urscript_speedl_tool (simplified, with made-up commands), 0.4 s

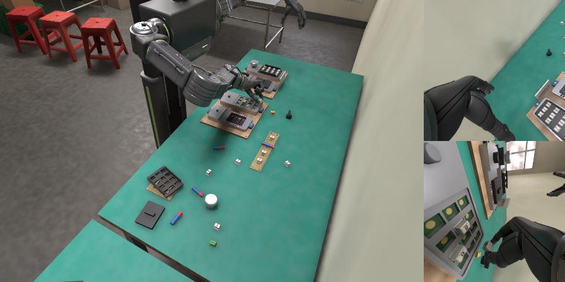R 218 700 942, 59 71 -39, 57 -3 82, 7, tips 13 25 104, 13 52 105, 6 37 56, -8 33 51, -18 33 46. L 383 499 1267, 0 100 0, -79 0 62, 81, tips 13 10 103, 18 -89 104, 3 -90 105, -11 -90 102, -24 -88 86. Base. Camera 763, 0 72 70, 100 0 0

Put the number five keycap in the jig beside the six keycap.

right: speedl(in_tool([-0.044, -0.022, 0.026, 0.15, 0.65, 0.25]), a=5)
right: rq_move(255)
right: set_thumb([0.000, 0.000, 0.000])
right: set_index([0.000, 0.000, 0.000])
right: set_middle([0.000, 0.001, -0.005])
right: set_ring([0.000, 0.002, -0.006])
right: set_little([-0.001, 0.003, -0.005])
left: speedl(in_tool([0.000, 0.000, 0.000, 0.00, 0.00, 0.00]), a=5)
left: rq_move(0)
left: set_thumb([0.000, 0.000, 0.000])
left: set_index([0.000, 0.000, 0.000])
left: set_middle([0.000, 0.000, 0.000])
left: set_ring([0.000, 0.000, 0.000])
left: set_little([0.000, 0.000, 0.000])
set_base([0.000, 0.000, 0.000])
